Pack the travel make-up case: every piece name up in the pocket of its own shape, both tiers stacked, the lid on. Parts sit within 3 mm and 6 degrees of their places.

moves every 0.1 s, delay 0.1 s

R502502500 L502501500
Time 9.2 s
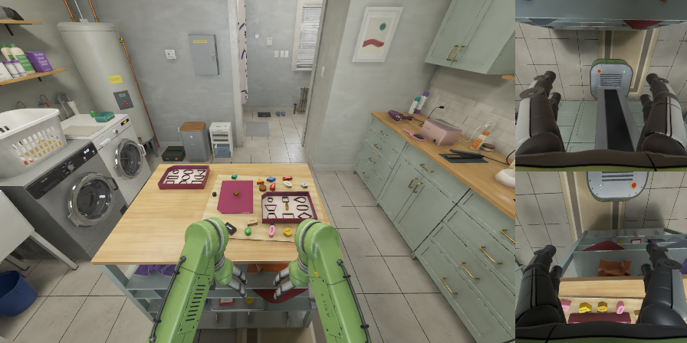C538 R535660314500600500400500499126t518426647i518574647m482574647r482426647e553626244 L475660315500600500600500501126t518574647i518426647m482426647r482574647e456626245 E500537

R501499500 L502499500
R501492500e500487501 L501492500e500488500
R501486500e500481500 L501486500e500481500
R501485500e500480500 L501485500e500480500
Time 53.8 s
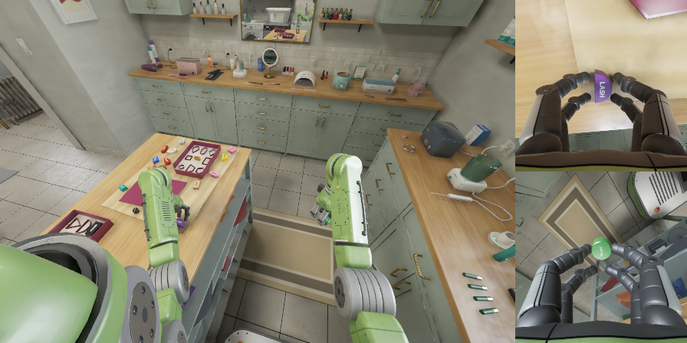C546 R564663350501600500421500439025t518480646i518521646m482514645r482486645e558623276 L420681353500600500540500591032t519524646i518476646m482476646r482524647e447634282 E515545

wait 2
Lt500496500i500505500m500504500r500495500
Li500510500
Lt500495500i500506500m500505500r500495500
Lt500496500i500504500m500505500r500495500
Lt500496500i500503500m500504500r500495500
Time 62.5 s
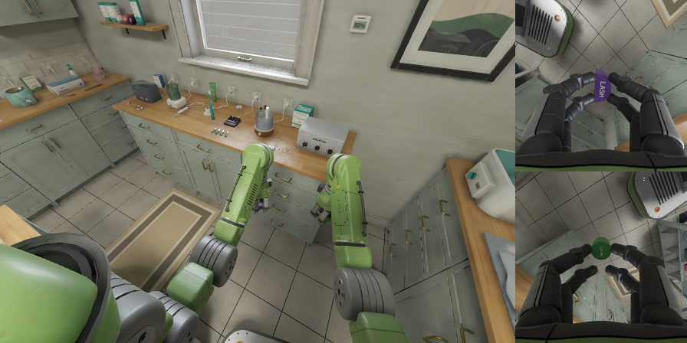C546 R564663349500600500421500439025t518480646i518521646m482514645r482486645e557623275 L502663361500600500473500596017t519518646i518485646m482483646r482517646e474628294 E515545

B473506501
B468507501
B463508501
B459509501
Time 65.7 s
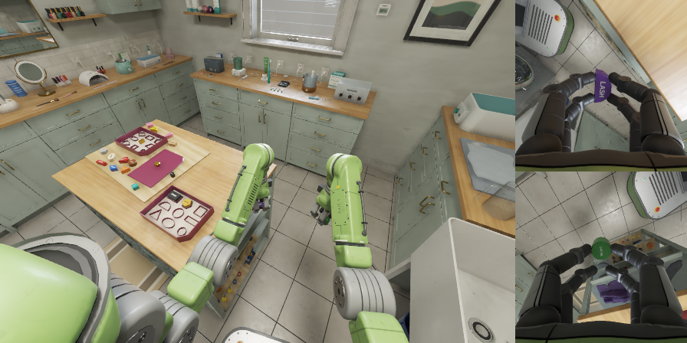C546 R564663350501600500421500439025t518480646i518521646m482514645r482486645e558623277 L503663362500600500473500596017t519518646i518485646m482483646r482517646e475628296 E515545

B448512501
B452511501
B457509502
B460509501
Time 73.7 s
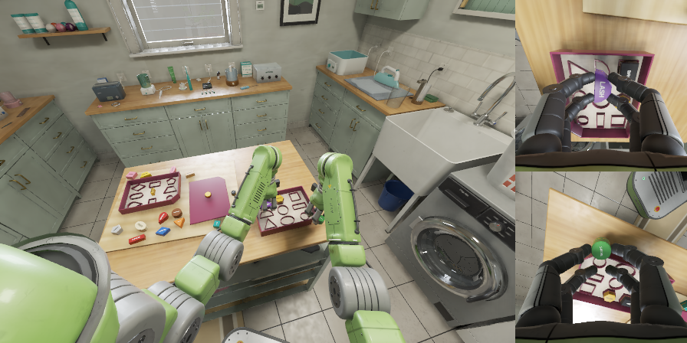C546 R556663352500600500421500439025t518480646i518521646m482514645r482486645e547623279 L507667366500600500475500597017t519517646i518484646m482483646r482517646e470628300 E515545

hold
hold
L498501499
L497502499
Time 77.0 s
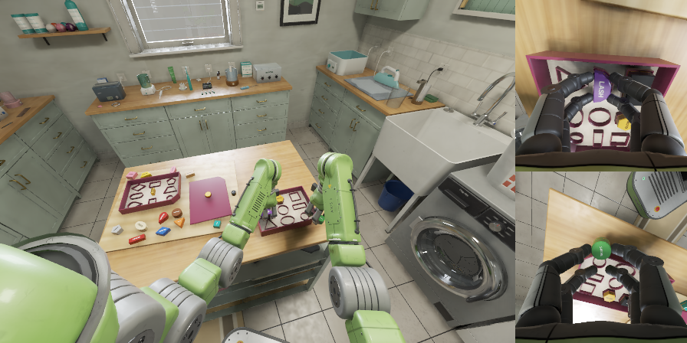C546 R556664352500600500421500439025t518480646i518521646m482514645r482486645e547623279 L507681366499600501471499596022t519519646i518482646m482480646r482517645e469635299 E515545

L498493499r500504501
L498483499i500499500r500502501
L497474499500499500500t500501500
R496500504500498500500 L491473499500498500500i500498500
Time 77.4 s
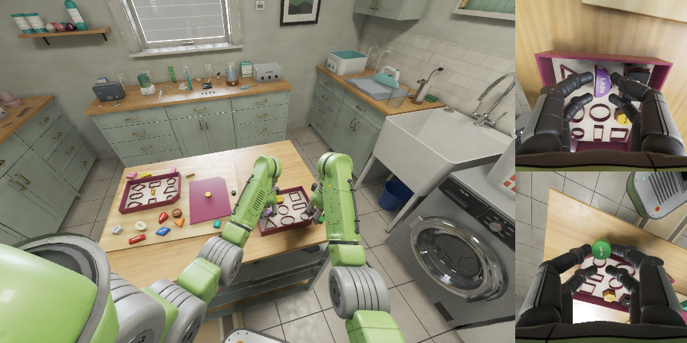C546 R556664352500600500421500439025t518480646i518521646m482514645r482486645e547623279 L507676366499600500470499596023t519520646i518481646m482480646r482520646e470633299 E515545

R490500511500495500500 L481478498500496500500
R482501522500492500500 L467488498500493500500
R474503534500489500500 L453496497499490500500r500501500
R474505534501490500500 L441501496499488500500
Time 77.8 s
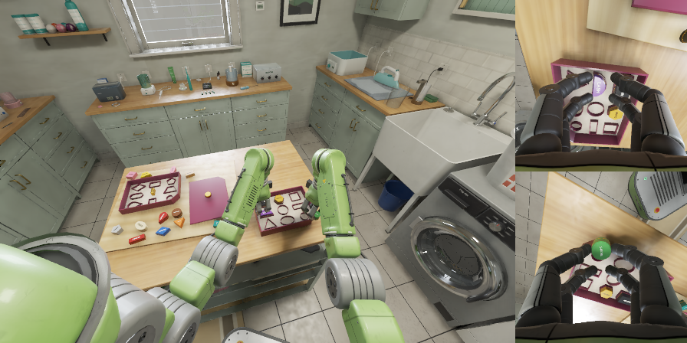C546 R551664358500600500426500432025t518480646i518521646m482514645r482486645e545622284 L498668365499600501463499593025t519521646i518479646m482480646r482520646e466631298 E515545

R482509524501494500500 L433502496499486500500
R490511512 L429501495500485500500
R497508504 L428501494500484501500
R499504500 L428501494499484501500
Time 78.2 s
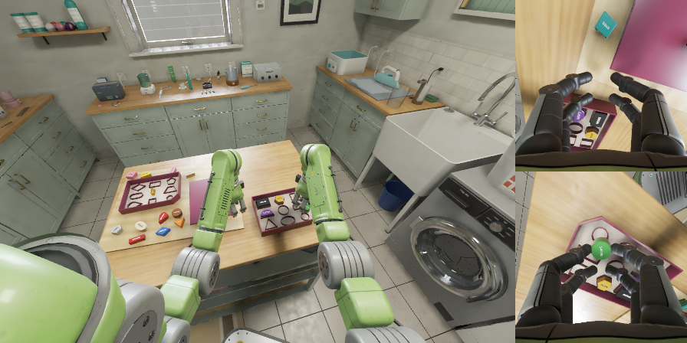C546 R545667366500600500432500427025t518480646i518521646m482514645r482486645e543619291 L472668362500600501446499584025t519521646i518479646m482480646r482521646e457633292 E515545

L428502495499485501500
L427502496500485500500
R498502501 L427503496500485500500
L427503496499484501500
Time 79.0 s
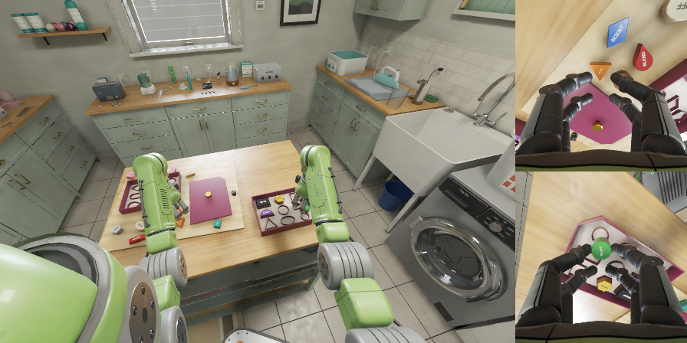C546 R545668366500600500432500427025t518480646i518521646m482514645r482486645e543620292 L414668358500600500415500553025t519521646i518479646m482480646r482521646e437632291 E515545

L429503497500486501500
L435504497500488501500
L446504498500491501500
L460506500500494501500
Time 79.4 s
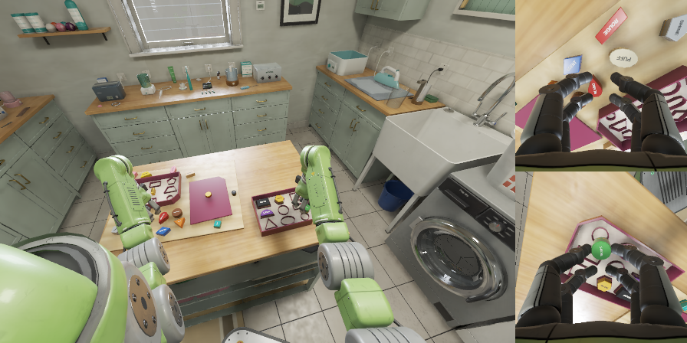C546 R546668366500600500432500427025t518480646i518521646m482514645r482486645e543620291 L387668356501600500407501536025t519521646i518479646m482480646r482521646e424629295 E515545

L474508501500497501500
R500501500 L487509501
L494508501
L497506502
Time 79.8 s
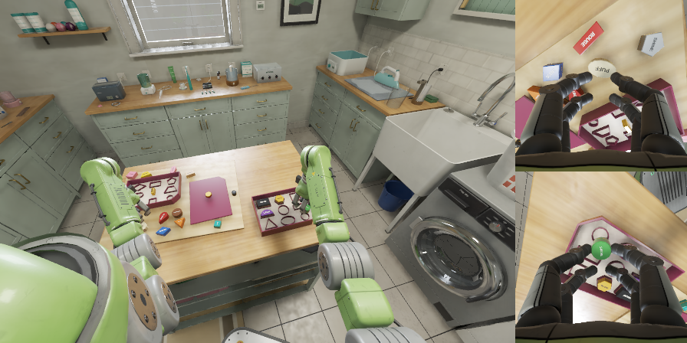C546 R546668366500600500432500427025t518480646i518521646m482514645r482486645e543620291 L379670355500600500405500533025t519521646i518479646m482480646r482521646e418628297 E515545

L497505502
Le513485493
Le513485493
L498503501
Le513484493
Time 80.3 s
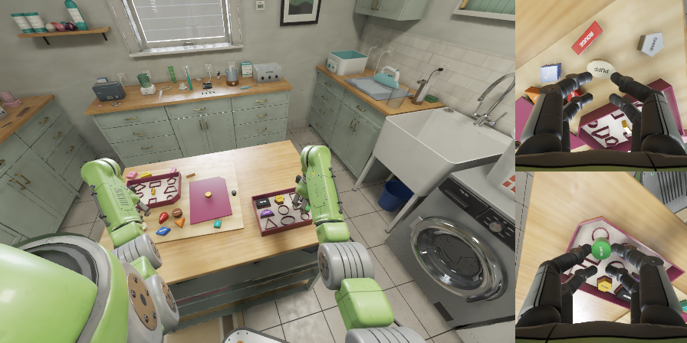C546 R546668366500600500432500427025t518480646i518521646m482514645r482486645e543620292 L378670355500600500405500533025t519521646i518479646m482480646r482521646e418629297 E515545

Le513484493
hold
hold
R497500501
R496500501
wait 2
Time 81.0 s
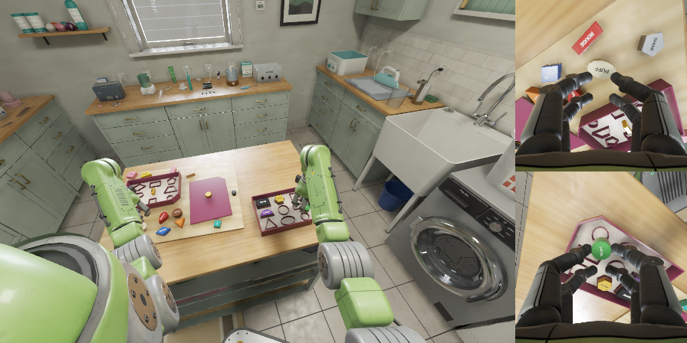C546 R545667367500600500432500427025t518480646i518521646m482514645r482486645e543619292 L378670355499600500405500533025t519521646i518479646m482480646r482521646e418629297 E515545

hold
R500502499500499500500 L497504502
R500504499500498499500
R501509499500497499500
R501514499500496499500
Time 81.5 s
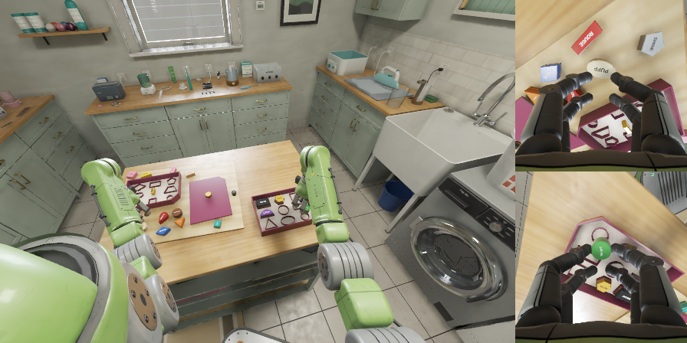C546 R545668366501600500433501426025t518480646i518521646m482514645r482486645e543620291 L378670355499600500405500533025t519521646i518479646m482480646r482521646e418629297 E515545

R500516499
R499514500
R499510501
R499507500
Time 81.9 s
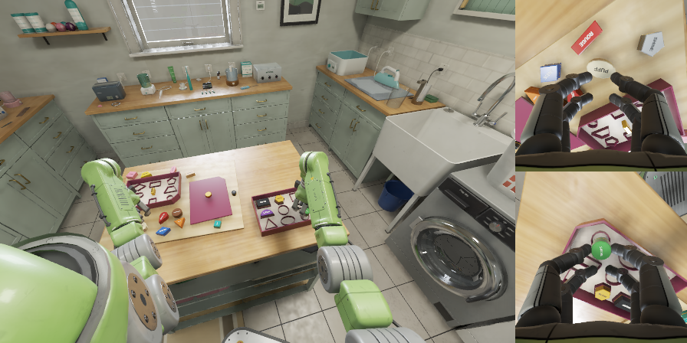C546 R546674366501600500435501424025t518480646i518521646m482514645r482486645e543622291 L378670355499600500405500533025t519521646i518479646m482480646r482521646e418629297 E515545

hold
hold
hold
hold
R499502501499499499500
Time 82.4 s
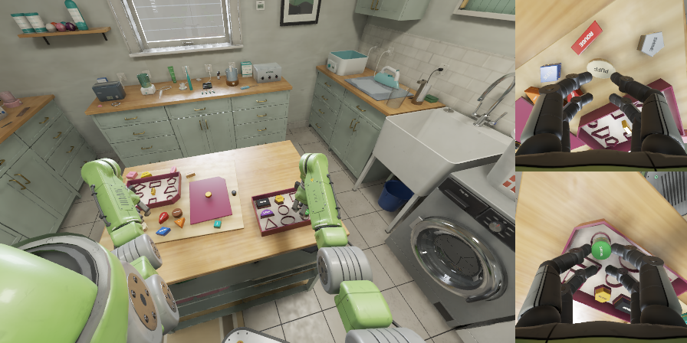C546 R546675366501600500435501424025t518480646i518521646m482514645r482486645e543623290 L378671355499600500405500533025t519521646i518479646m482480646r482521646e418629297 E515545

R499504501498499499500
R499508501496499499500
R499512501496499499500
R499511501497499499500
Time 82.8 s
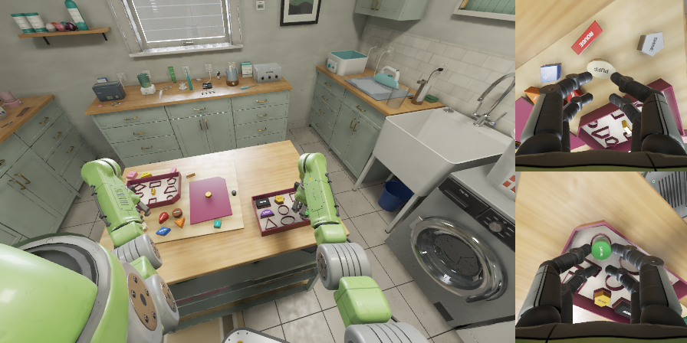C546 R546677366502600497436499423025t518480646i518521646m482514645r482486645e543622292 L378671355499600500405500533025t519521646i518479646m482480646r482521646e418629297 E515545

R498509501499499499500
R498505500
R499503500
R499501500
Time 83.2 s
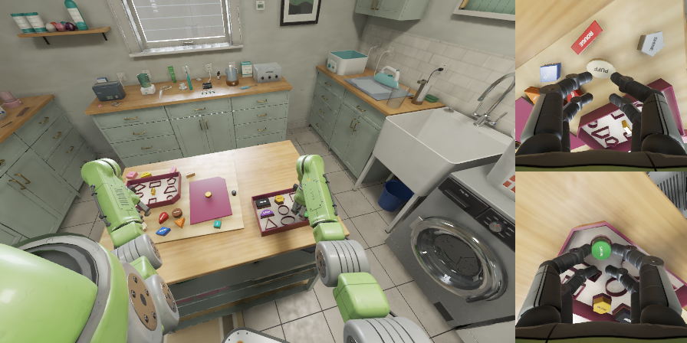C546 R546680366503600495437498422025t518480646i518521646m482514645r482486645e542621293 L378671355499600500405500533025t519521646i518479646m482480646r482521646e418629297 E515545

L498503501
hold
hold
L497508502499498499500t500506500i500494500m500494500r500506500
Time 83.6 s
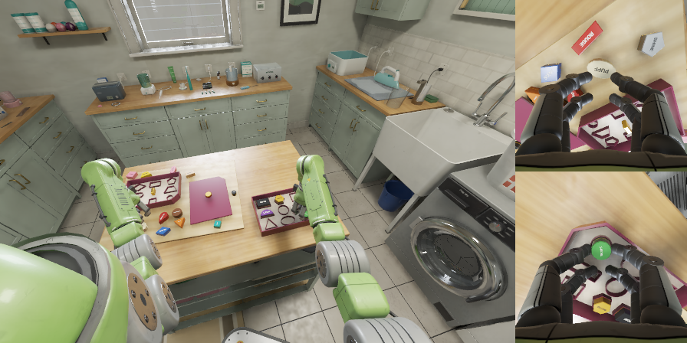C546 R546680366503600495437498422025t518480646i518521646m482514645r482486645e542621293 L378670355499600500405500533025t519521646i518479646m482480646r482521646e418629297 E515545

L497512502499497499500t500512500i500488500m500488500r500511500
L498515502t500516500i500484500m500483500r500516500
L498515502500499500500t500514500i500485500m500485500r500514500
L498515501
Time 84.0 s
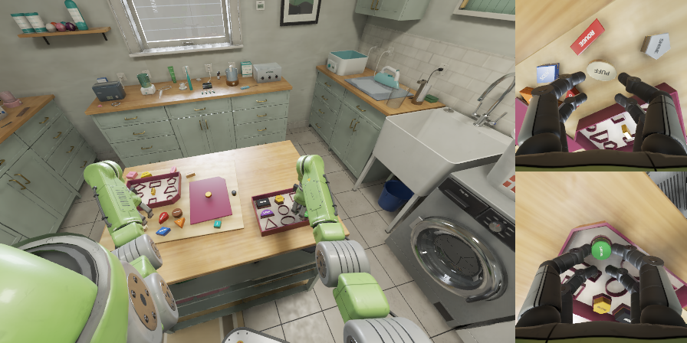C546 R546680366503600495437498422025t518480646i518521646m482514645r482486645e542621293 L378674355500600499405501530051t519534647i518467647m482467647r482533647e418630297 E515545

L497514501r500505500
L497514501
L498512501
L498510501
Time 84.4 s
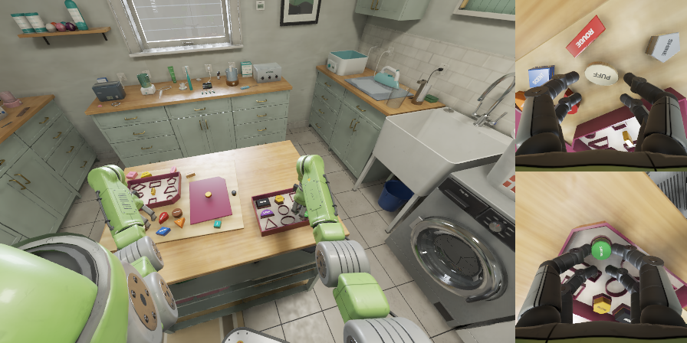C546 R546680366503600495437498422025t518480646i518521646m482514645r482486645e542621293 L378679355500600499404501529064t519540647i518460647m482460646r482540647e419631297 E515545

L498509501
L497508502
hold
L498504501
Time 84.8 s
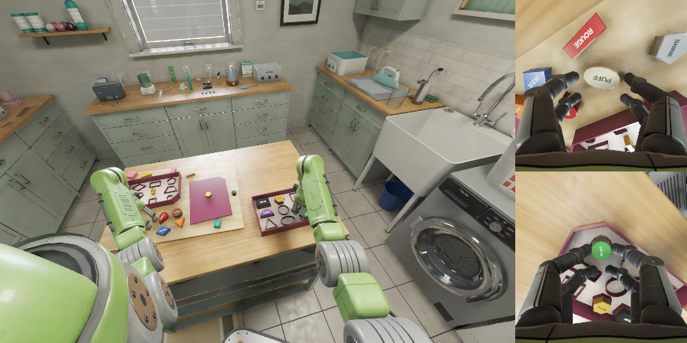C546 R546680366503600495437498422025t518480646i518521646m482514645r482486645e542621293 L378681356500600499404501529064t519540647i518460647m482460646r482540647e419632296 E515545

L498504501
hold
hold
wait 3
L498504501
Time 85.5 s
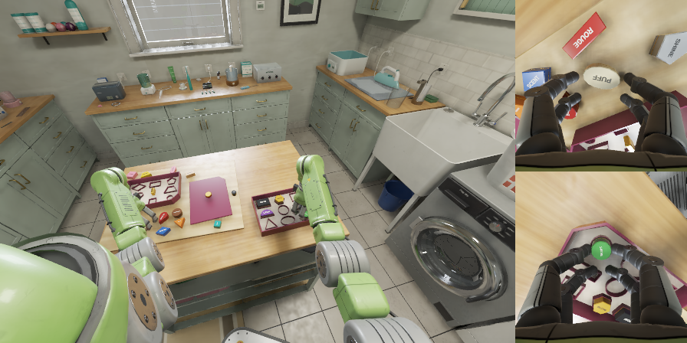C546 R546680366503600495437498422025t518480646i518521646m482514645r482486645e542621293 L378681356500600499404500529064t519540647i518460647m482460646r482540647e419632296 E515545

hold
hold
L497503502
hold
Rt500505499i500495499 Lt500497500i500503500m500503500r500497500
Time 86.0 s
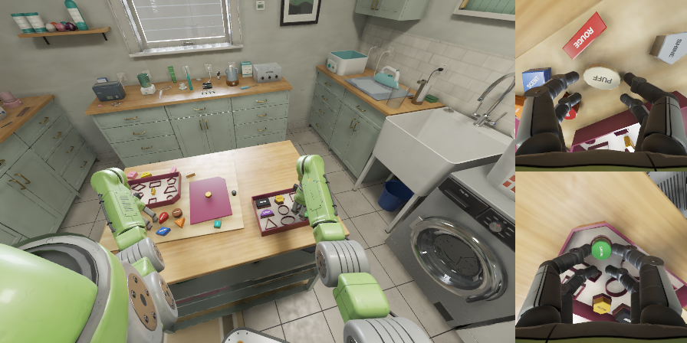C546 R546680366503600495437498422025t518480646i518521646m482514645r482486645e542621293 L378681356500600499404500529064t519540647i518460647m482460646r482540647e419632296 E515545

Rt500502500i500498500 Lt500495500i500505500m500505500r500495500
Rt500499500i500501500m500501500 Lt500495500
Rt500498500i500501500m500502500r500498500 Lt500495500i500505500m500505500r500495500
Rt500498499i500502499m500503500r500497500 Lt500495500i500505500m500505500r500495500
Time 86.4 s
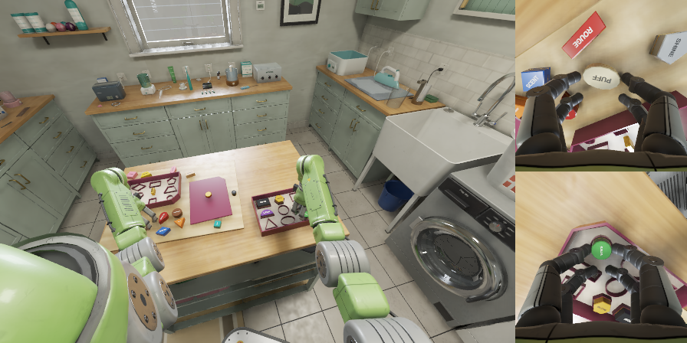C546 R546680366503600495437498422027t518480647i518522647m482514645r482486645e542621293 L378681356500600499404500529056t519536647i518464647m482464647r482536647e419632296 E515545

Rt500497500i500502500m500503500r500496500 Lt500499500i500501500m500501500r500499500
Rt500497500i500503500m500503500r500496500 Lt500496499i500506499m500506499r500494499
Ri500502500m500506501r500494501 Lt500496499i500507499m500506499r500494499
Ri500501500m500506501r500494501 Lt500495499i500508499m500507499r500493499
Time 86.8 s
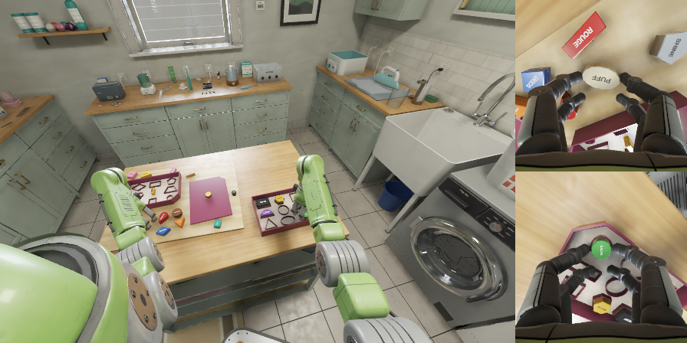C546 R546680366503600495437498422032t518476646i518524647m482517645r482483645e542621293 L378681356500600499404500529051t519533647i518466647m482468646r482533646e419632297 E515545

Rm500506501r500495501 Lt500494499i500508499
R499500500m500504501r500496501 Lm500503500r500497500
R499495500 L498497501
R499488500 L498490501
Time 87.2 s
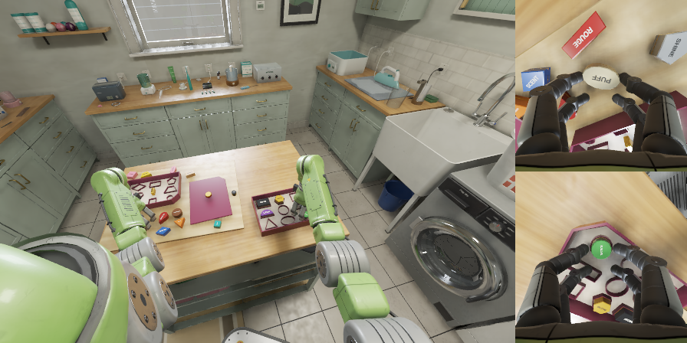C546 R546680366503600495437498422034t518475647i518525647m482523646r482477646e542621293 L378681356500600499404500529049t519532646i518467647m482474646r482526646e419632296 E515545

R499479500 L498481501
R500474498500498500500 L500475501i500507499m500499500r500501500
R503477493500492500500 L507476502500499500500t500496500i500506499m500498500
R508484487499484501500 L517483502500497500500i500505499r500502500
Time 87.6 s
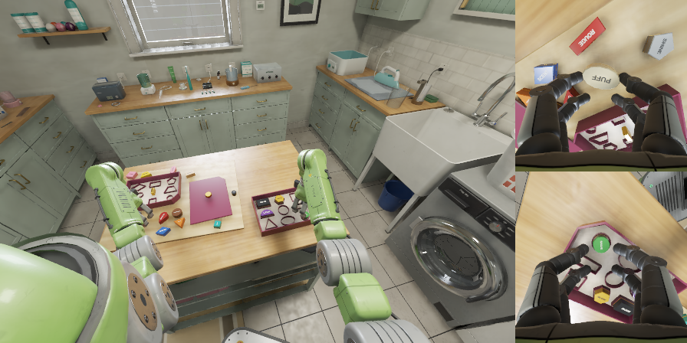C546 R547672366503600495438498422034t518475647i518525647m482524646r482476646e543619293 L379673355500600499404500529049t519532646i518467647m482475646r482525646e419630297 E515545

R516493478499473502500 L531492502500495499500m500498500r500502500
R522497471500465502500 L544498503500493499500
R527501463500457502500 L556502503500491500500
R530501460500453502500 L563502503500490500500
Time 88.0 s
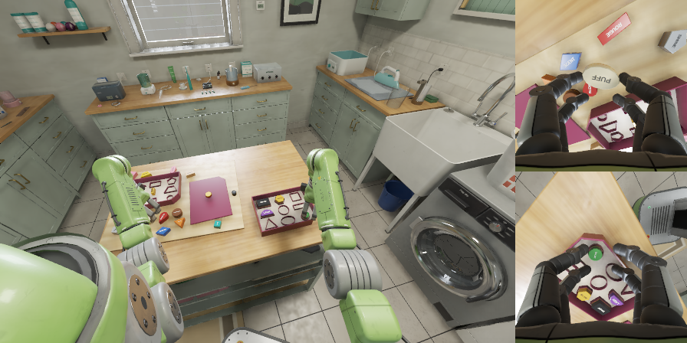C546 R553668358502600497468497405034t518475647i518525647m482524646r482475646e546620285 L391668356500600500403500523049t519532647i518467647m482473646r482527646e425631295 E515545

R531501457500451502500 L567503503499490499500i500507499m500501500r500499500
R530501457500451502500 L567503503499490499500t500495499
R529501459500454501500 L567504503500489499500m500502500r500498500
R527501462500459500500 L567504503500489499500m500501500r500499500
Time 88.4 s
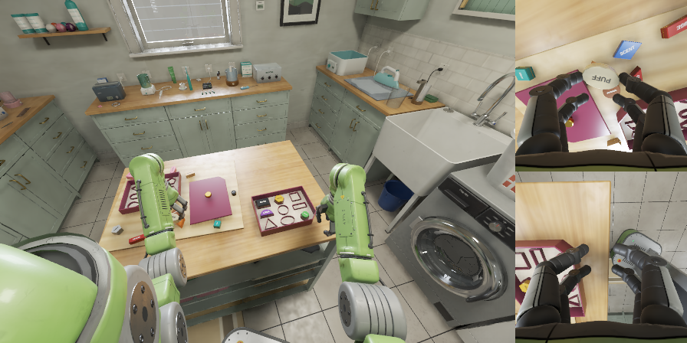C546 R565667341501600499534499406034t518475647i518525647m482524646r482475646e550622269 L418667357499600500400499509049t519532647i518467647m482473646r482527646e437634291 E515545

R523501468500468500500 L567504504500490499500t500496499i500506499m500499500r500501500
R517501475500478500500 L567503504500490499500t500497499i500505499m500498500r500502500
R510502484500488500500 L568503504500490499500i500504499m500497500r500503500
R505502491499495500500 L568502503500489499500m500499500r500501500
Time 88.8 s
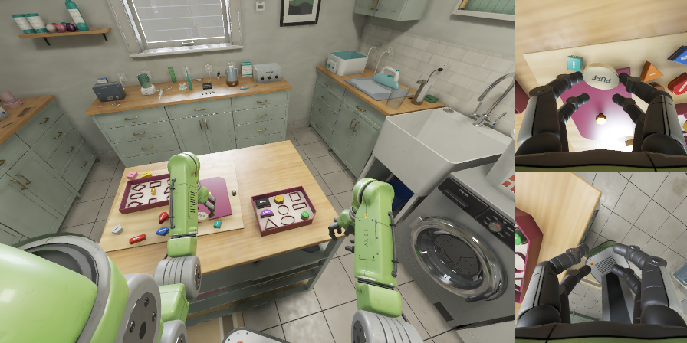C546 R576667328500600501573500431034t518475647i518525647m482524646r482475646e551621257 L446667359499600500400499494049t519532647i518467647m482473646r482527646e447635289 E515545

L568503503500490499500t500495499i500507499m500502500r500498500
L568502503500490499500t500494499i500508499m500503500r500497500
L568502503500490499500i500509499m500504500r500496500
R498500500 L568502503500489499500
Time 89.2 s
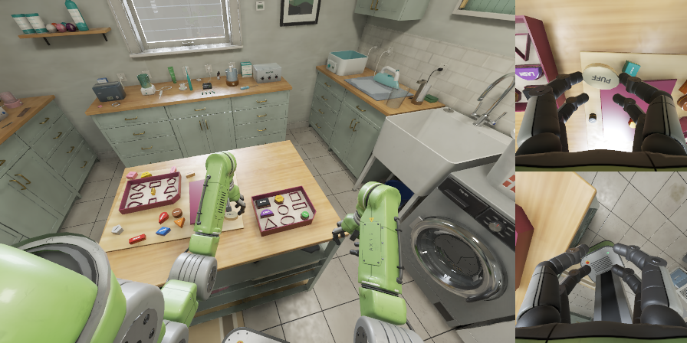C546 R577668326500600500576500435034t518475647i518525647m482524646r482475646e551621255 L474668360499600500402499479049t519532646i518467646m482473646r482527646e456634291 E515545

L568502503500489499500i500508499m500501500r500499500
L568501503501490499500t500496499i500506499m500498500r500502500
L566500502501491499500i500505499m500497500r500503500
L561500502500492498500t500497500i500504500m500496501r500504501
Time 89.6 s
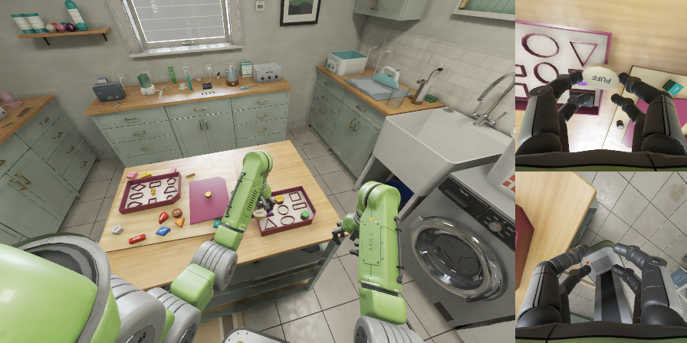C546 R577668326500600500576500435034t518475647i518525647m482524646r482475646e551621255 L503668362498600500407499464049t519532646i518467647m482475646r482525646e468634297 E515545

L550500502500494499500
L538499501501496499500t500495500i500508499m500501500r500499500
L523499500501498499500t500495499m500503499r500497499
L511499500i500507499m500502499r500498499
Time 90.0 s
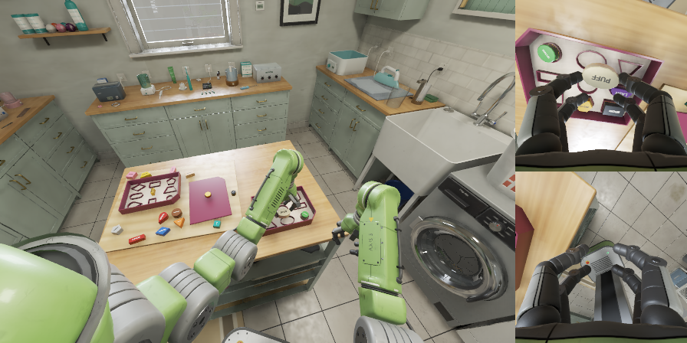C546 R577668326500600500576500435034t518475647i518525647m482524646r482475646e551621254 L524668362498600500410499456049t519532647i518467647m482472646r482528647e479632302 E515545

L503500500t500496499i500506499m500499500r500501500
L499500499t500497499i500505499r500503500
L498500499500500499500i500504499m500497500
Lt500498499
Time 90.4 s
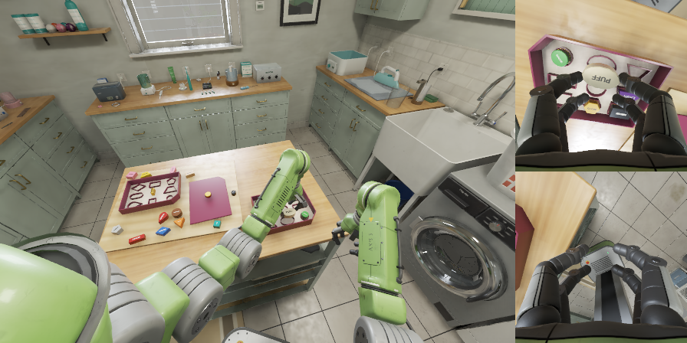C546 R577668326500600500576500435034t518475647i518525647m482524646r482475646e551621255 L528668363499600500411500455049t519532647i518467647m482473646r482527646e481631303 E515545

Lt500495499i500507499m500501500r500498500
Li500509499m500504500r500496500
L497500499t500494499
L497506498500499499500
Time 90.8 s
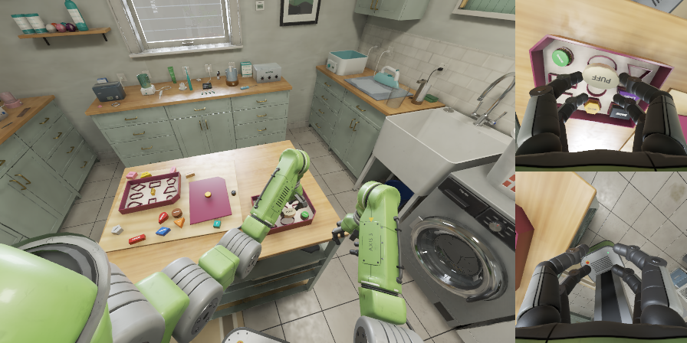C546 R577668326500600500576500435034t518475647i518525647m482524646r482475646e551621255 L528668363500600500411500455049t519532646i518467647m482473646r482527646e481631303 E515545

L496512498500497499500
L496515498t500495500i500506499m500499500r500501500
L497513499t500496500i500505499m500497500r500503500
L498510499i500504499m500496500r500504500
